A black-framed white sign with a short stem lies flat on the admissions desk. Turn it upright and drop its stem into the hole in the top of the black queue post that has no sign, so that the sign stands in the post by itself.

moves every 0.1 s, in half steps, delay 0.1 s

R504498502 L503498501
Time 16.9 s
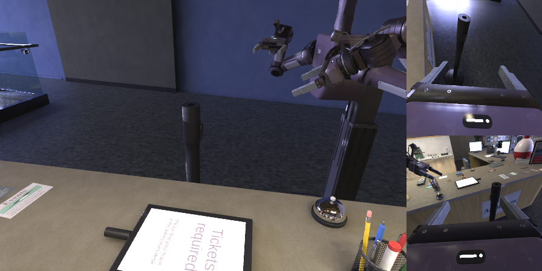C525 R573532545449524417415499552110e621569652 L577547445434553553550479584110e681554428

L494504490499494498500e504488500
L479512473498486497500e508474498
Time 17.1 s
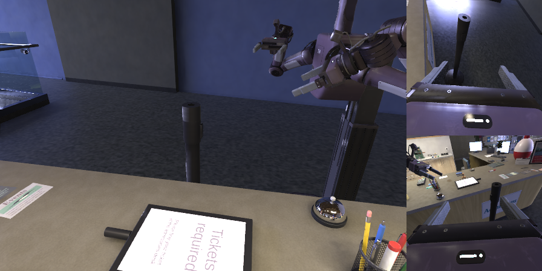C525 R573532545449524417415500552110e621568652 L576547444434554553550479584110e681554428

L462522453498478492500e499468491
R501500502 L448530433496470489500e484468481
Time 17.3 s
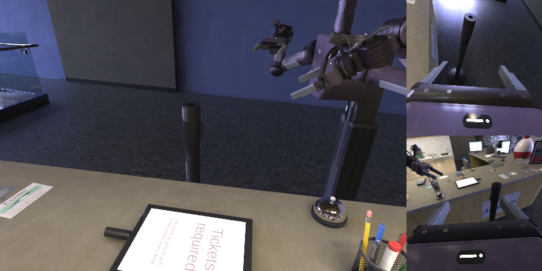C525 R574532545449524417415499552110e620568652 L572550439431556546541478588110e681550427

L440534424496466489500e471476475
L440536419496464489500
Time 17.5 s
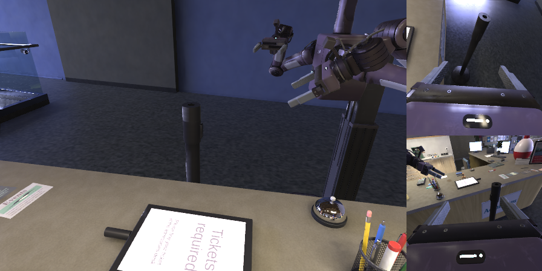C525 R573532545449524417415499552110e620568652 L565554430429560536529478593110e678547424

L440536419495464487500
L443534420495464487500
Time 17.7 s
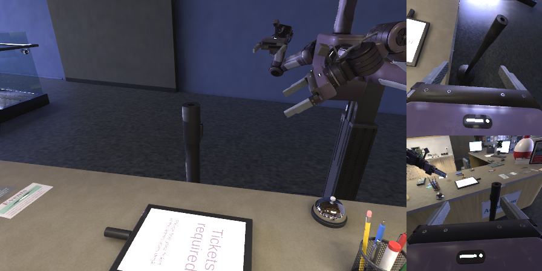C525 R573532545449524417415499552110e621568652 L558558421428564526516478596110e674543421

L444534422496464489500
L442534423496464489500e444480473
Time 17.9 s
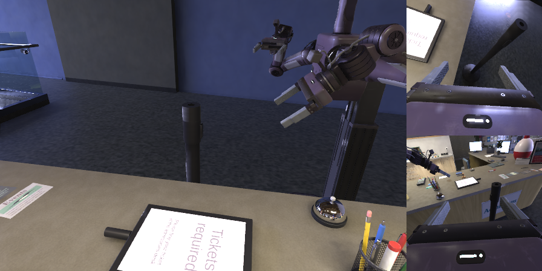C525 R573532545449524417415500552110e621568652 L552562412428568516502479598110e670540418

L441534421495464487500e434484474
L443534420495462487500
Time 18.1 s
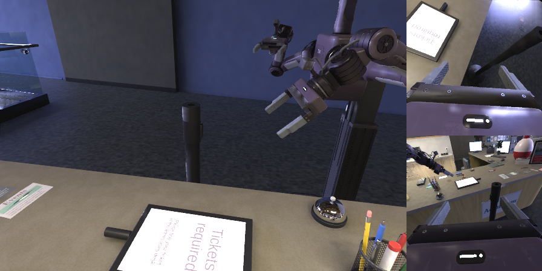C525 R573532545449524417415500552110e621568652 L547565406430571508491481598110e666539417

L443534420495462487500
L444536422493464488500
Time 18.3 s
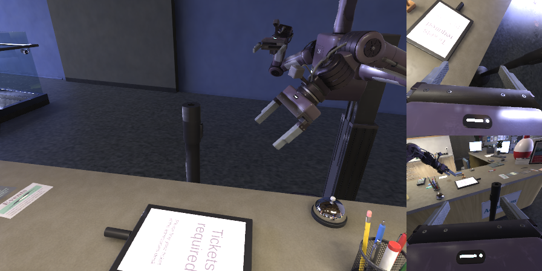C525 R573532545449524417415500552110e621568652 L541570397433575497477483596110e659537414

L444538422493464488500
L446540421495464487500
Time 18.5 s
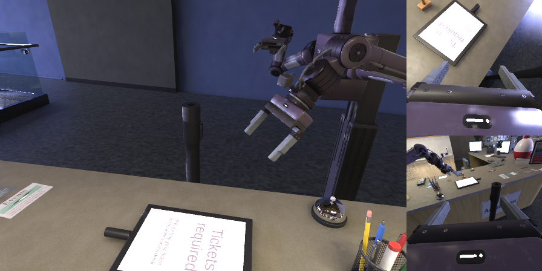C525 R573532545449524417415499552110e621568652 L533575386440578485460487591110e646534411

L446542421496464489500
L445546423496466489500
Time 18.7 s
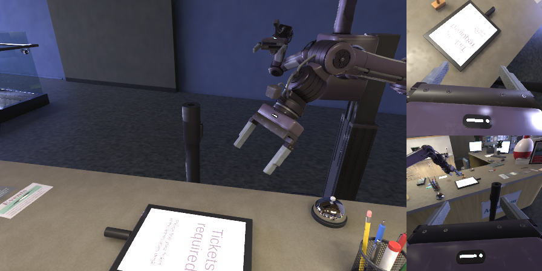C525 R573532545449524417415500552110e621568652 L528579379444580478451490587110e641534411

L447552427496468489500
L449558430494470490500
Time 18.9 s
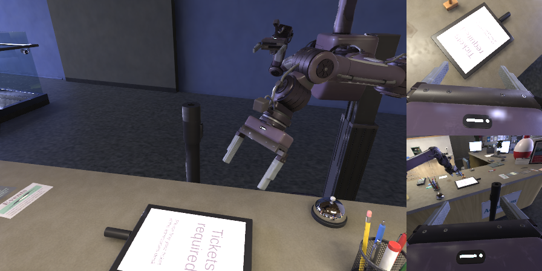C525 R573532545449524417415500552110e621568652 L520586368453583469438494578110e623535412

L458570441495476491500
L469582456497484495500
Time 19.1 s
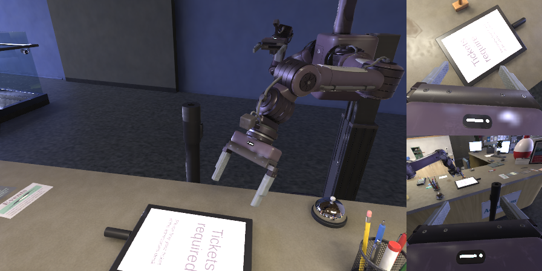C525 R573532545449524417415500552110e621568652 L516592363458583465432497573110e618536413

L479582468497492499500
R505498501 L486576480
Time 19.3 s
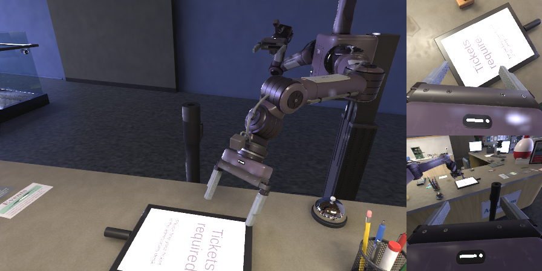C525 R573532545449524417415500552110e621568653 L513601358461584462429499570110e609538416

L493562488
L494544494
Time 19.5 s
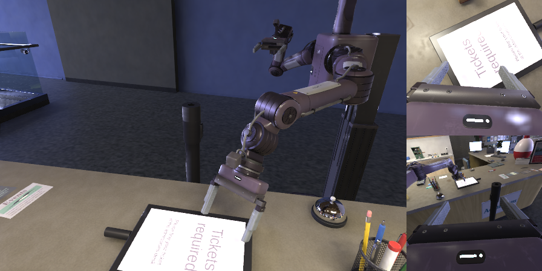C525 R573532545449524417415499552110e621568653 L511611356461584462428499570110e603542419

L499524498
L501508502
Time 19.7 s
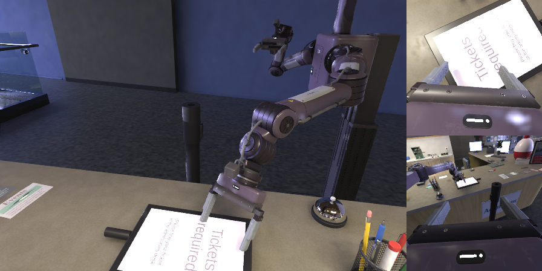C525 R573532545449524417415499552110e621568653 L511614355461584462428499570110e601543420

hold
hold
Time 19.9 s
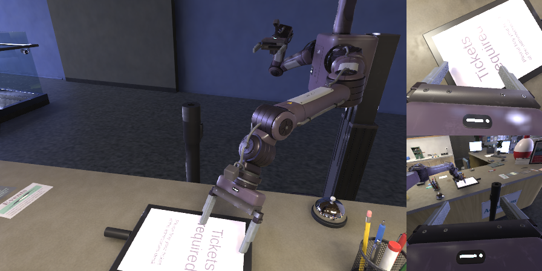C525 R573532545449524417415499552110e621568653 L510615355461584462428499570110e601543421

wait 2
L504496502
L505494504
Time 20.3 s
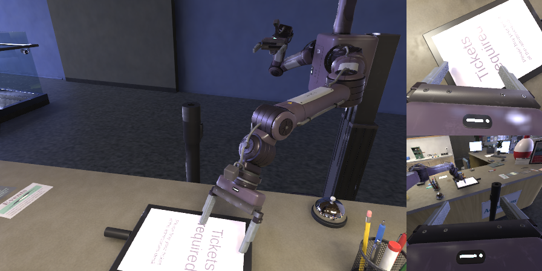C525 R573532545449524417415500552110e621568653 L510615355461584462428499570110e601543421

hold
L505496504
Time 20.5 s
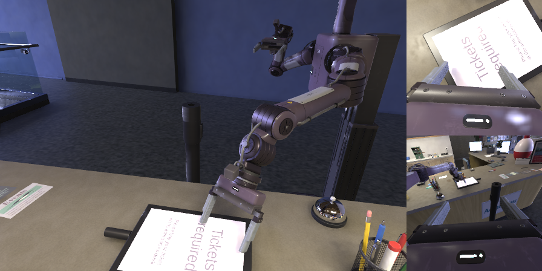C525 R573532545449524417415500552110e621568653 L511614355461584461428499570110e601543420

hold
hold
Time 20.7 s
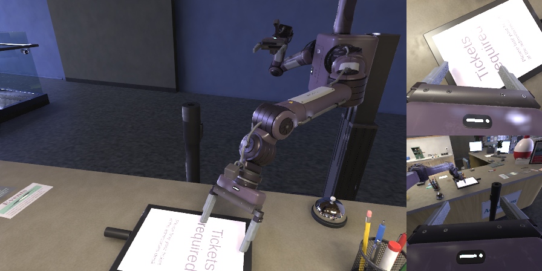C525 R573532545449524417415499552110e621568653 L511614355461584462428499570110e602543420

L504498502
L504510502
L504522502
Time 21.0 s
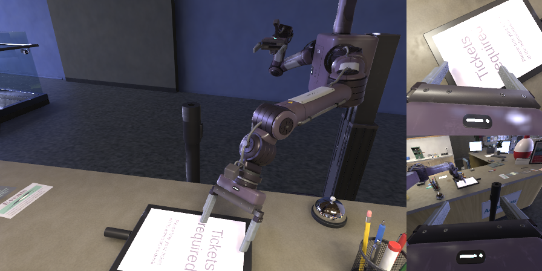C525 R573532545449524417415500552110e621568653 L511615355461584462428499570110e601543420

L502524503
L502516503
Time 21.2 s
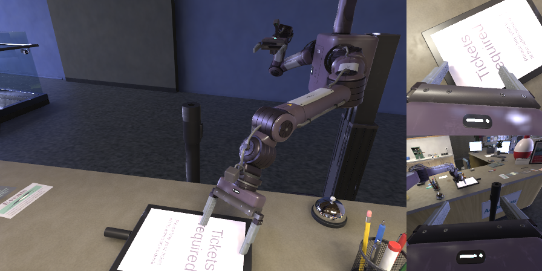C525 R573532545449524417415500552110e621568652 L511618355461584461428499570110e601544421

L504516514
L504516530
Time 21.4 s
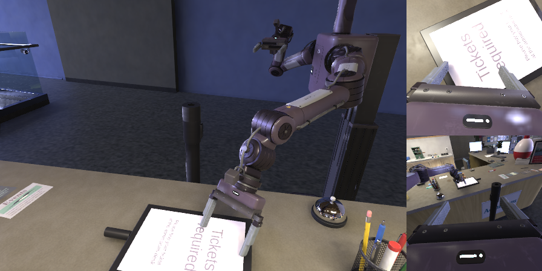C525 R574532545449524417415499552110e621568652 L511618355460583461428499570110e601544420

L503516552
L504516572
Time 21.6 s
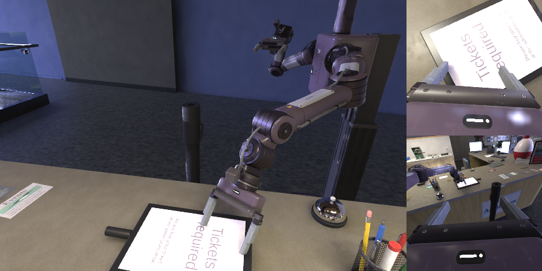C525 R574532545449524417415499552110e620568652 L511618358460583460428499569110e605544419

L504516593
L504516605
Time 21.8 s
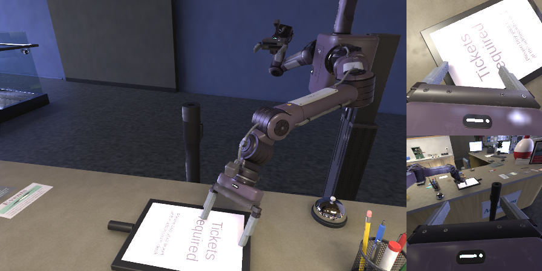C525 R574532545449524417415499552110e620568652 L511618364460582460428499569110e607543417

L504516612
L504516612
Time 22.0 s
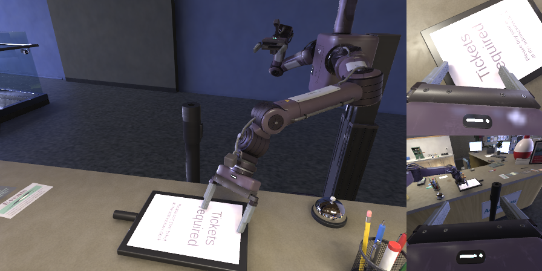C525 R574532545449524417415499552110e621568652 L511618377460582459427499569110e611541416

L506516611
L507516610
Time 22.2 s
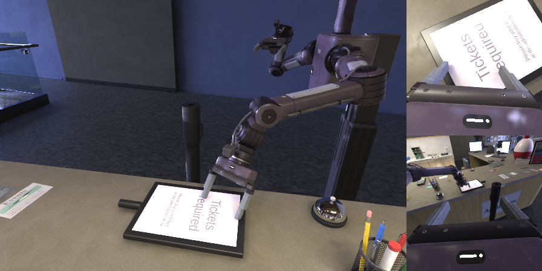C525 R574532545449524417415499552110e621568652 L511618386460582459427499569110e611541416

L507516601
L505516586
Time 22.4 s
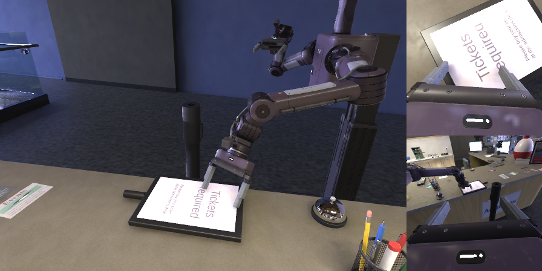C525 R574532545449524417415499552110e620568652 L512618397460582459427499569110e611541416

L504516565
L504516546
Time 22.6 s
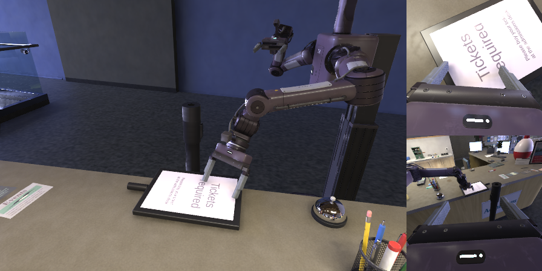C525 R574532545449524417415499552110e620568652 L512618405460582459427499569110e610542416

L505516527
hold
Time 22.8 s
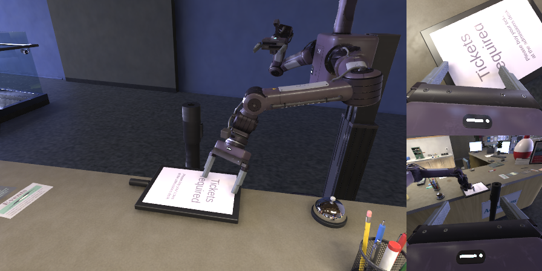C525 R574532545449524417415499552110e620568652 L512618410460582460428499569110e609542417

hold
L503496510507498503496
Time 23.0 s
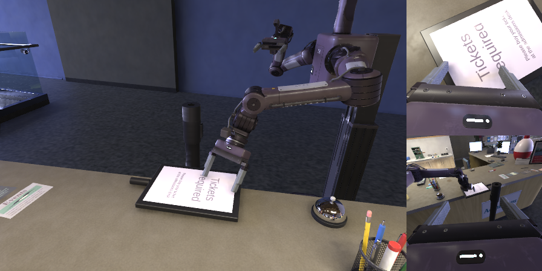C525 R574532545449524417415499552110e620568652 L512618411460582460428499569110e609542417

L502474511507494512489
L496446509510488524500
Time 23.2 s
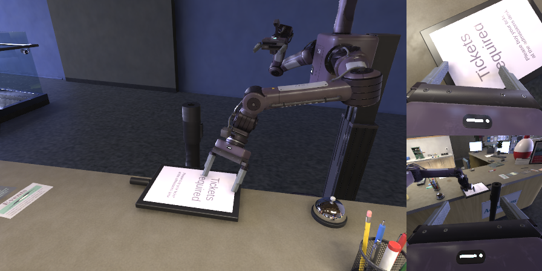C525 R573532545449524417415500552110e621568652 L512617411460583460427498569110e609542416

L499430514510484532484
L497440523508484533500
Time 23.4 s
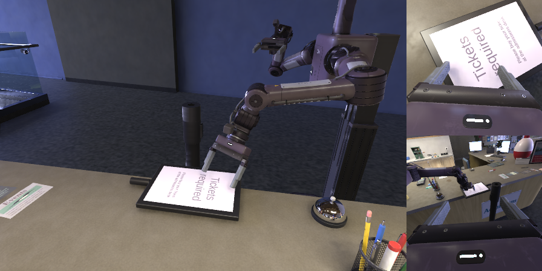C525 R573532545449524417415500552110e620568652 L511611413453579461424487564094e615539414

L492462530508484533497
L488480538510484532500
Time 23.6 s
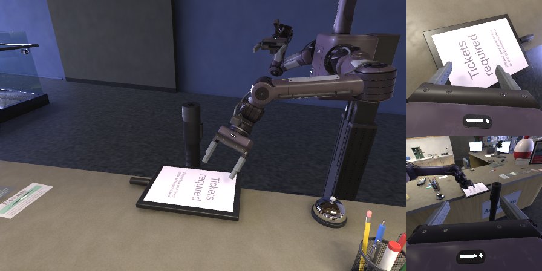C525 R574532545449524417415499552110e621568652 L511605415446574460423475558091e617537414

L486488539509484530497
L487492540507484531500
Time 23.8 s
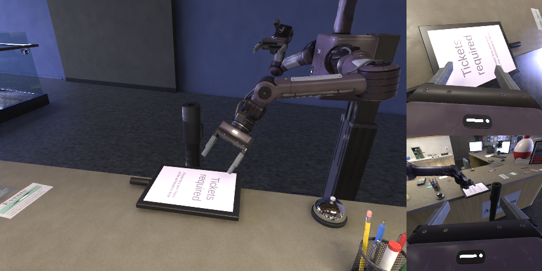C525 R574532545449524417415499552110e621568652 L510603418441570459423467554091e617537414

L489494544508484533497
L490496546508484533500
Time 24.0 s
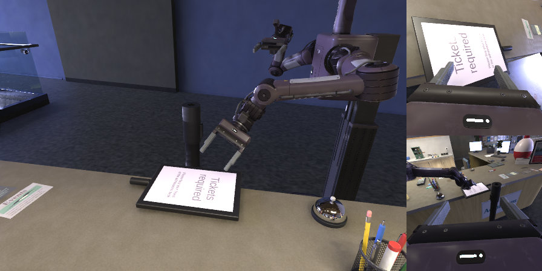C525 R573532545449524417415500552110e620568652 L508603422436564457424456548088e617538414

L489500544508484533500
L487502545508484533500
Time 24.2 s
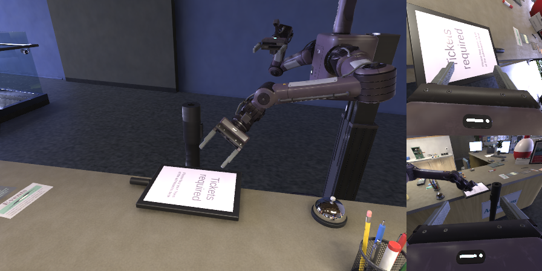C525 R573532545449524417415500552110e620568652 L506602427432557455427446542085e616539414

L489502544508484533495
L489502544508484533500
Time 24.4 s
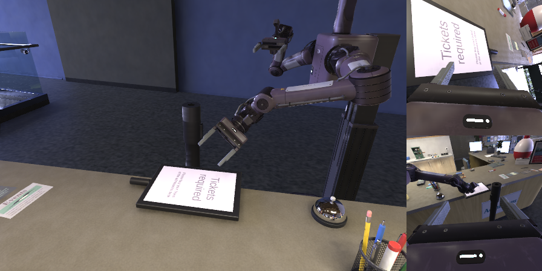C525 R573532545449524417415499552110e620568652 L505603432428550452432436535085e614541415

L490502541507484531497
L492506537507484531500e457524521
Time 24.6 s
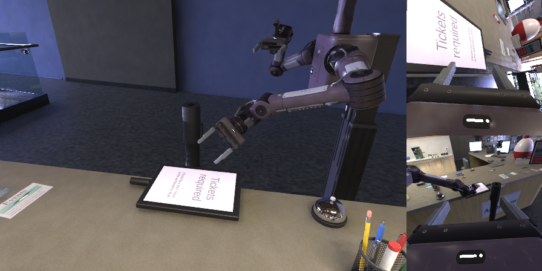C525 R573532545449524417415500552110e620568652 L503603438425541448440425528077e609545417

L493508535510484532500
L493506532510484532500
